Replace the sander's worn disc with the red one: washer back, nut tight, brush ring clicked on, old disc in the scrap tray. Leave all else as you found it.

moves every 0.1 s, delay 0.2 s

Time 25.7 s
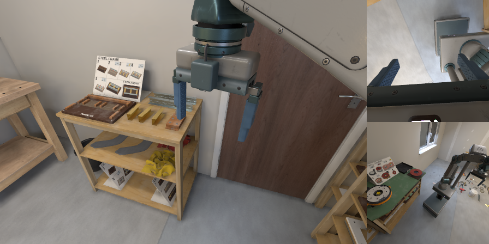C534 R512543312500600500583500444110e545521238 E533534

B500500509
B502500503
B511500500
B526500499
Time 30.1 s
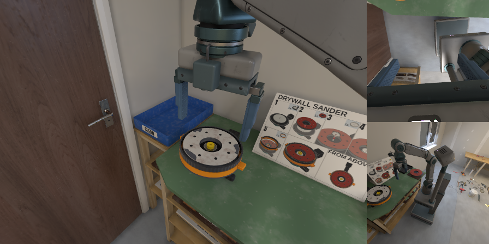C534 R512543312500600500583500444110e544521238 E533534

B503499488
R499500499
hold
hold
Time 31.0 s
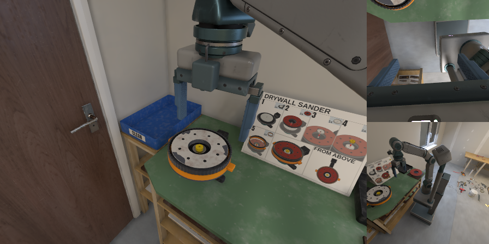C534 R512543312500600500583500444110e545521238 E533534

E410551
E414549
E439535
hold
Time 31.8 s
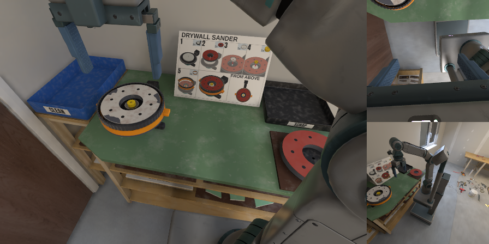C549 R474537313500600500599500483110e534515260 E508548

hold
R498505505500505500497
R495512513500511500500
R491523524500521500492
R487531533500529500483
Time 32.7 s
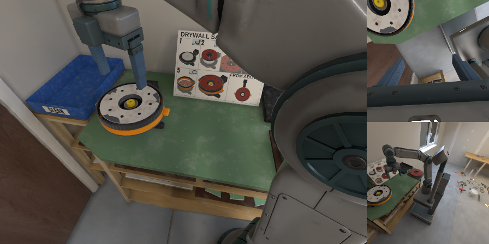C549 R469551328500600500581499441081e530516267 E508548

R484540542501537500500
R483540541501537500491
R484539541501536501500
R484539541501536501491
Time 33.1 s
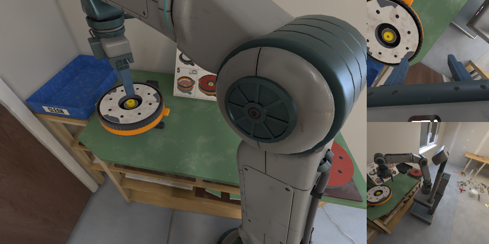C549 R463568345501600500541499409064e522519279 E508548

R484539541500537500500
R483539541500537500492
R484539540501535500500
R486535536501532501497
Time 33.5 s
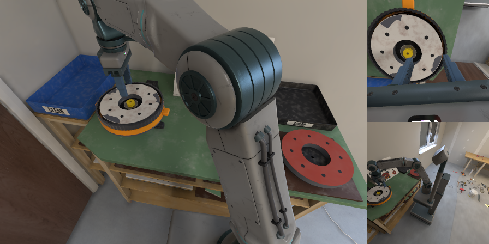C549 R456584362501600499490499401047e512527292 E508548

R489526528501525501500
R493517519500517500500
R497508509500508500500
R499503503
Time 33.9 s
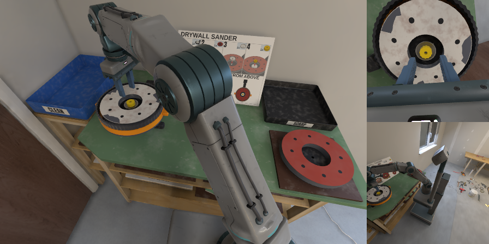C549 R451597376500600500451500413044e503537303 E508548

hold
hold
R500509499
R500519499
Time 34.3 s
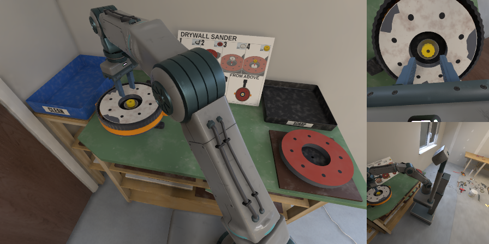C549 R451598377500600499447500415044e501539306 E508548

R501527499
R500529500
R500523500
R500515500
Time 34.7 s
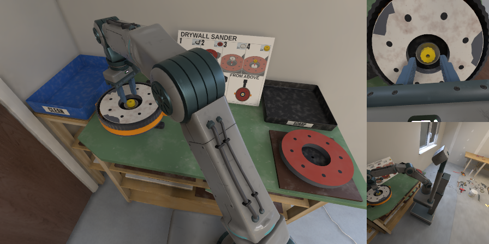C549 R451606377500600500447500415044e501539305 E508548

R501507499
hold
R500500500
hold
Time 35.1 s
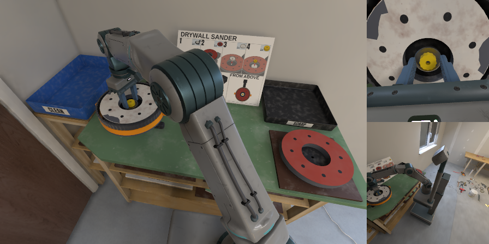C549 R451612377500600500448500415044e501540306 E508548

R500500500500500500476
hold
hold
hold
hold
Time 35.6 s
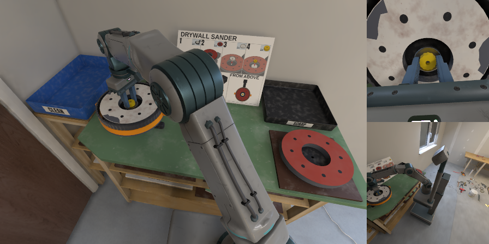C549 R451612377500600500448500415030e501540306 E508548

hold
R500499500501476500500
R500499500501451500500
R500499500500437500500
R500499500500436500500
R500499500500436500500
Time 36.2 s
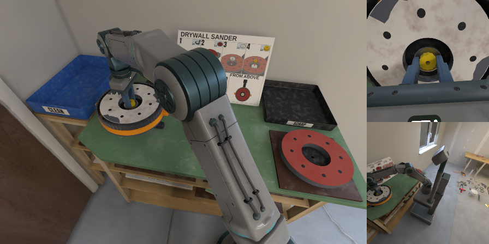C549 R451612377500600500488500401030e502539307 E508548

R500499500500437501500
R501499499500437501500
R501499499500436501500
R501499499500436500500
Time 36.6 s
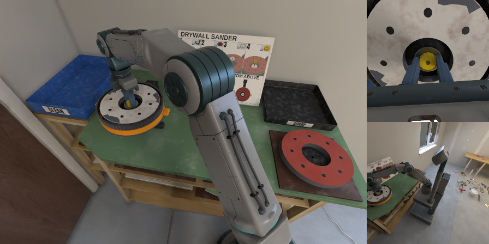C549 R451612377500600500570500429030e506540310 E508548

R501499499500437500500
R501499499500437500500
R501499499500436500500
R501499499500436500500
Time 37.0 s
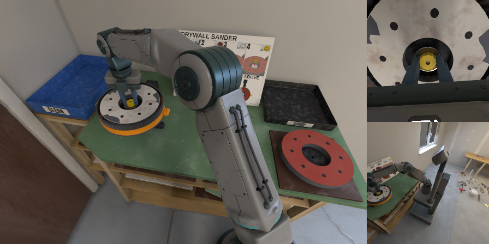C549 R451612377500600500599500511030e510540313 E508548

R501499499500437500500
R501499499500437500500e512505511
R501499499500436500500
R501499499500436500500
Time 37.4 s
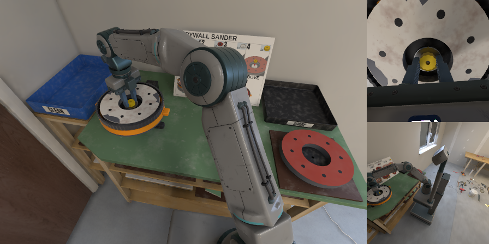C549 R451612377500600500553500585030e514542316 E508548

R501499500500437500500
R501498500500437500500
R501498500500436500500
R501498500500436501500
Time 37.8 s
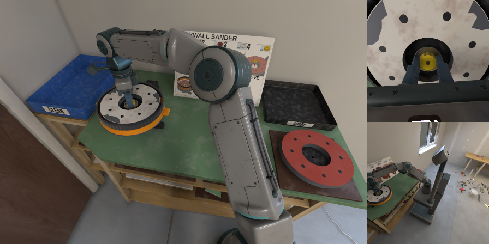C549 R451612377500600500467500594030e518544321 E508548

R501498500500437501500
R501498500500437500500e510511512
R501498500501441500500
R501498500500461500500
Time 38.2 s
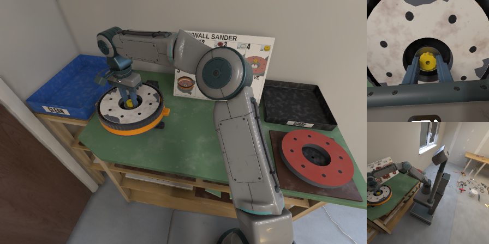C549 R451612377500600500406500533030e521547324 E508548

R501498500500484501500
hold
hold
R501499500500500500500
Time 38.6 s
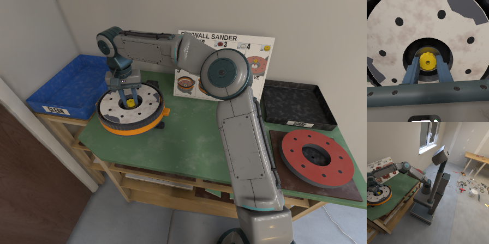C549 R451612377500600500401500487030e524550328 E508548

hold
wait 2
R501500500500500500500
hold
hold
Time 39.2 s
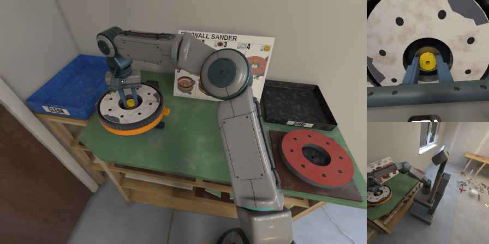C549 R451612377500600500401500486030e524550328 E508548

hold
R501500500500501500510
hold
hold
hold
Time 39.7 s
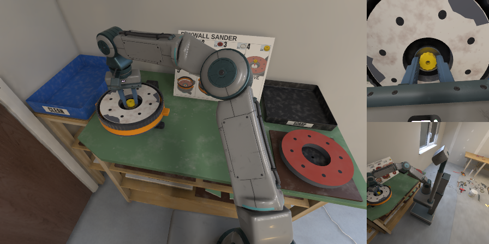C549 R451612377500600500401500486040e524550328 E508548

hold
R500499500500517500500
R500499500500541500500
R500499500500558500500
R500499499500563500500
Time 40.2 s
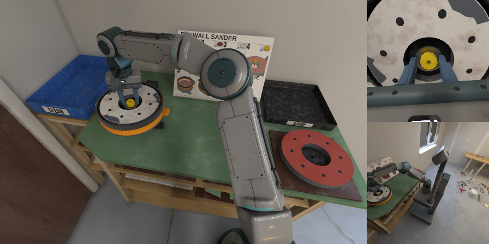C549 R451612377500600500400500494040e523550327 E508548

R500500500500563500500
R500500500500563500500
R500500500500563500500
R500499499499564500500e492495492
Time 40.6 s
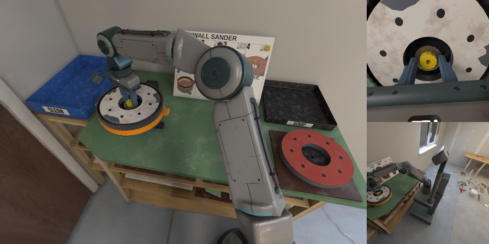C549 R451612377500600500430500571040e520546323 E508548

R501500500499564500500
R501500501500563500500
R500500500500563499500
R500500499499563500500
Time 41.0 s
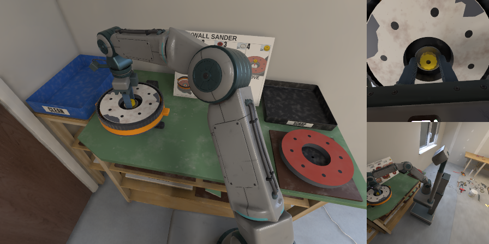C549 R451612377500600500512500599040e517543319 E508548

R500500500499564500500
R501500500500564500500
R500500500500563500500
R500500500500563500500
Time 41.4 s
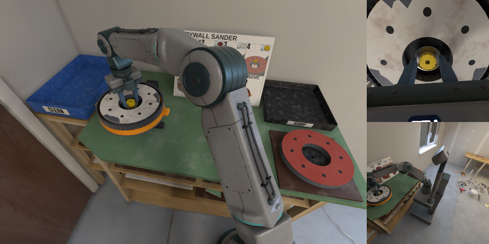C549 R451612377500600500585500552040e512541315 E508548

R500500500500563500500
R500500500500563500500
R500500500499564500500e493499495
R500500500499564500500
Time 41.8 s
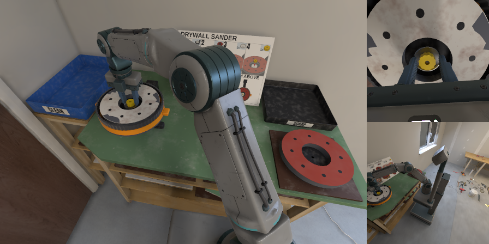C549 R451612377500600500594500466040e508540311 E508548

R501501500500563500500
R500500499500563500500
R500500499500563500500
R500500500500563500480
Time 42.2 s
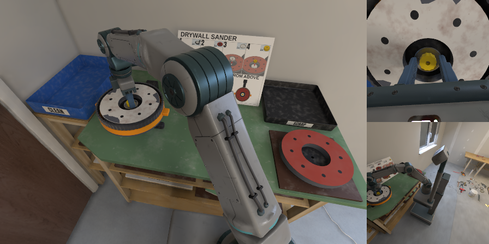C549 R451612377500600500532500405040e505539308 E508548

R500500500500548500500
R500499500500524500500
hold
hold
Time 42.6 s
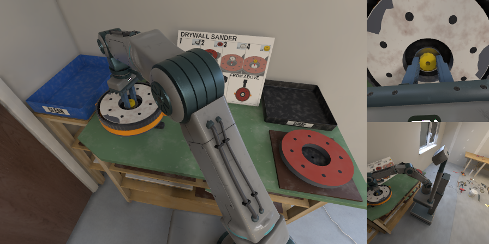C549 R451612377500600500452500412030e501539305 E508548

R500499500500484500500
R500499500500460500500
R500499500500443500500
R500499500500437500500
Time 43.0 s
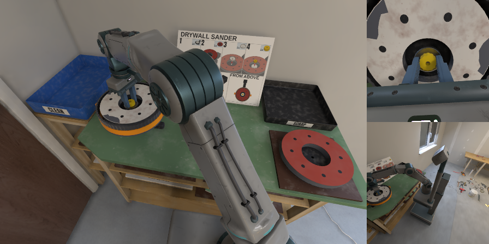C549 R451612377500600500453500412030e501539305 E508548

R500499500500437500500
R500499500500436500500
R500499500500436501500
R500499499500436501500
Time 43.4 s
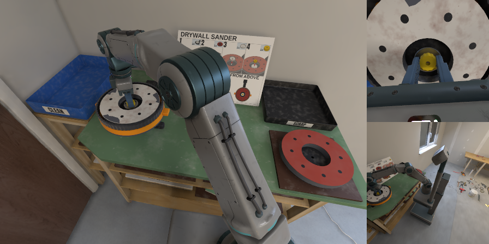C549 R451612377500600500535500406030e504539308 E508548

R500499499500437501500
R500499499501437500500e512502510
R500499499501437500500
R501499499500436501500
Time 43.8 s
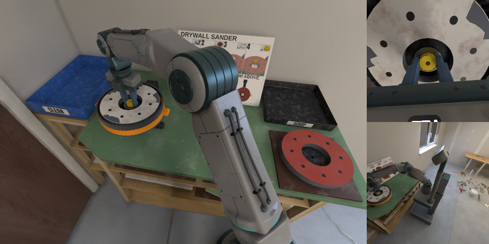C549 R451612377500600500595500469030e508540311 E508548

R501499499499436500500
R501499499500436500500
R501499499500437500500
R501499499500437500500
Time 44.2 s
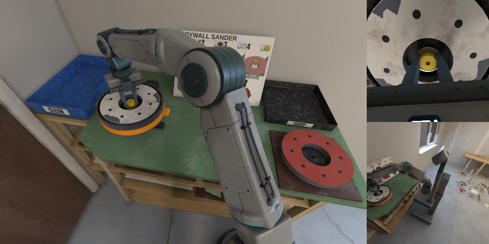C549 R451612377500600501583500555030e513541315 E508548

R501499499500437500500
R501499499500436500500
R501499500500436500500
R501499500500437500500
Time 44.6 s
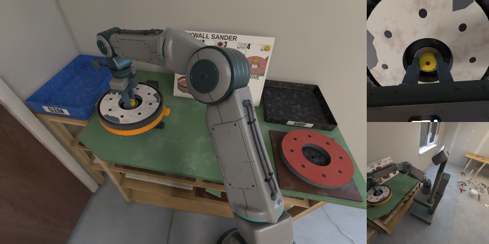C549 R451612377500600500509500600030e517543319 E508548

R501499500500437500500e510509512
R501499500500437500500
R501499500500436500500
R501499501501436501500
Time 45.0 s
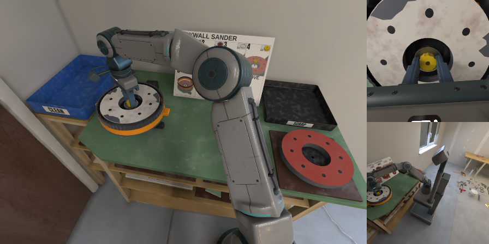C549 R451612377500600500428500569030e520546323 E508548

R501499501500452501500
R500499501500477501500
hold
hold
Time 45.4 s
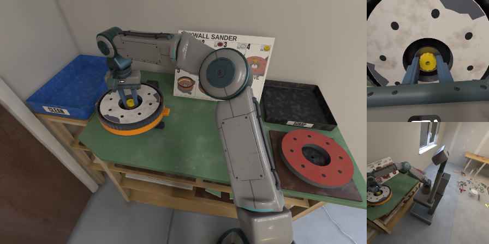C549 R451612377500600500400500493030e523550327 E508548

R500499501501500500510
hold
hold
hold
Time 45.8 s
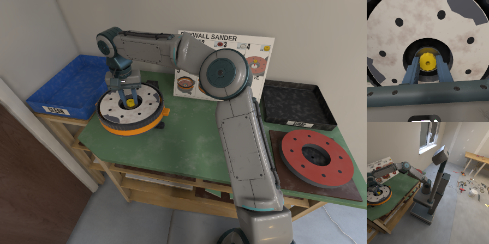C549 R451612377501600500401501487038e523550327 E508548

R500501500500506501500
R500500499500528501500
R501500499500550500500
R500500499499561500500e493493492
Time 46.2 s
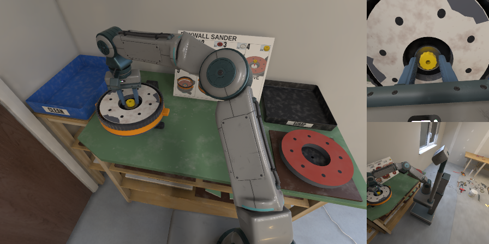C549 R451612377500600500401500490040e523550327 E508548

R500500500499563500500
R500500501499563500500
R500499499500563500500
R500500499500564500500
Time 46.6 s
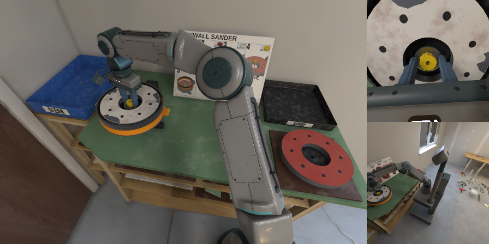C549 R451612377500600500422500563040e521547324 E508548

R501500500500564499500
R500500500499563500500
R500499500500563500500
R501500500500563500500e492496493
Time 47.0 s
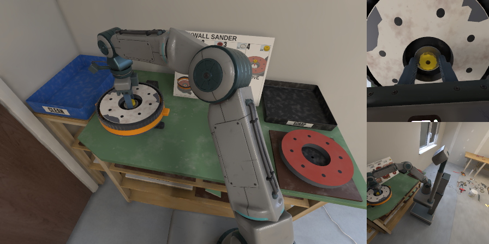C549 R451612377500600500501500600040e517543319 E508548

R500500500500563500500
R500500500499564500500
R500499499499564500500
R500500500500563500500
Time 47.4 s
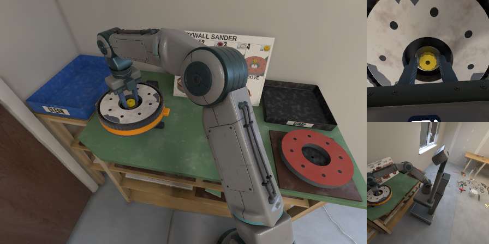C549 R451612377500600501578500562040e513541316 E508548

R500500500500563500500
R500500500500563500500
R500500500500564500500
R500500500500564500500
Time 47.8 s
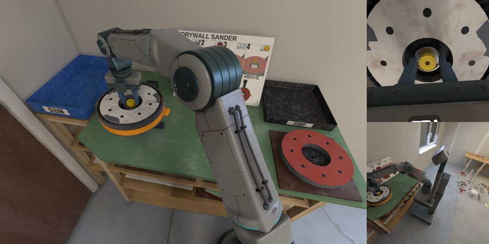C549 R451612377500600500597500477040e509540312 E508548

R500500500499563500500
R500500500499563500500
R501500500500563500500
R501500499500564500500
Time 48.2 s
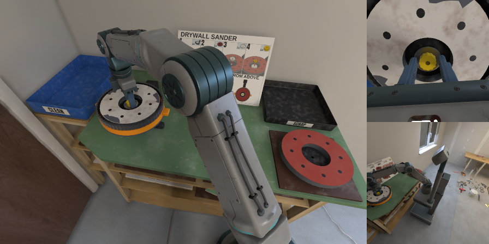C549 R451612377500600500543500410040e504539309 E508548

R500500499500558500480
R500500500500536500500
hold
R500500501500502500500
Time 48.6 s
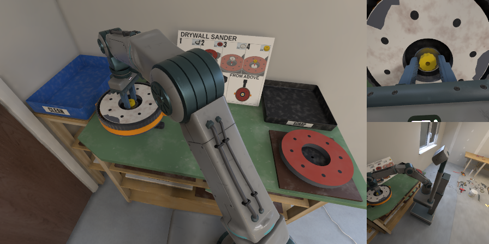C549 R451612377500600500458500409030e500539305 E508548

R500500501500494500500e503501504
R500500501500473500500
R500500501500450500500
R500500500501438500500
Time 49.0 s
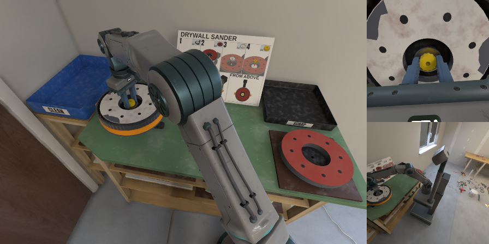C549 R451612377500600500449500414030e500539306 E508548

R500500500501436500500
R499500500501436500500
R500500500500436500500
R500500499500436501500
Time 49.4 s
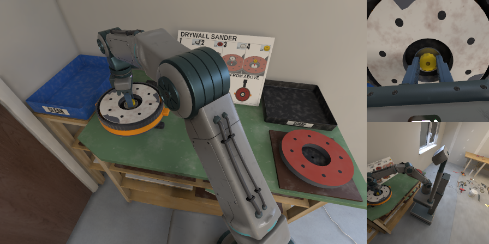C549 R451612377500600500524500403030e504539308 E508548

R500500499500436501500
R500500499500436500500
R500500499500437500500
R500500499500437500500
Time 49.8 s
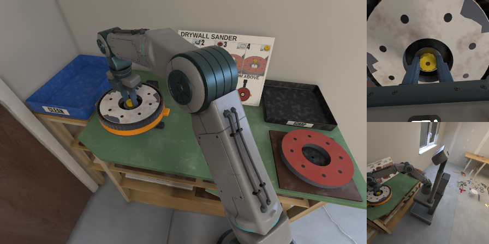C549 R451612377500600500591500459030e508540311 E508548

R501500499500436500500e513503511
R501500499500436500500
R501500499500437500500
R501500499500437500500
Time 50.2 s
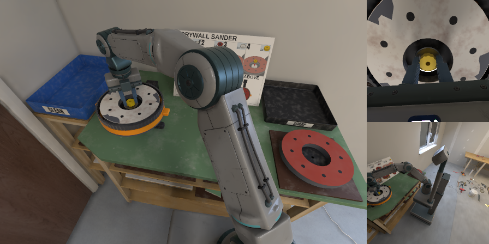C549 R451612377500600500589499546030e512541315 E508548

R501500499500436500500
R501500499500436500500
R502500499500437500500
R501500500500437500500
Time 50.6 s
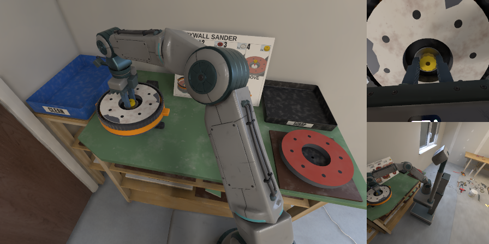C549 R451612377500600501520499598030e516543319 E508548

R501500500500437500500
R501500500500436500500e511510513
R501500501500436500500
R501500501500437500500
